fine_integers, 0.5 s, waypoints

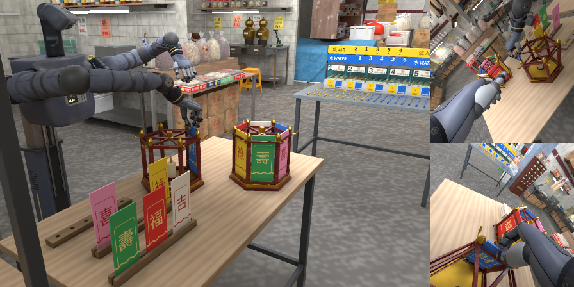R 620 79 231, 4 3 -100, 64 77 5, 0, tips 14 39 125, 23 54 125, 5 53 125, -10 43 56, -22 42 51. L 455 333 351, 0 0 -100, -86 51 0, 0, tips 64 -96 80, 22 -63 93, 5 -64 98, -12 -60 93, -30 -54 80. Base. Camera 1205 -1152 652, -34 87 -34, 93 36 -1
62008,7935,23090,10571,29322,706,0,1392,3937,12456,2306,5368,12484,547,5278,12512,-989,4323,5597,-2205,4218,5065,45545,33343,35114,-15496,27296,-1,0,6397,-9612,7989,2244,-6263,9324,503,-6441,9811,-1203,-5962,9318,-3010,-5434,8024,0,0,0

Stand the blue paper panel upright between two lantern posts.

62039,7925,22080,10571,29315,708,0,1435,3834,12456,2303,5374,12488,549,5283,12510,-1012,4270,5583,-2172,4224,5065,45538,33321,35129,-15493,27291,1,0,6392,-9610,7998,2233,-6265,9346,502,-6449,9819,-1211,-5901,9253,-3004,-5351,8009,-4,0,-2
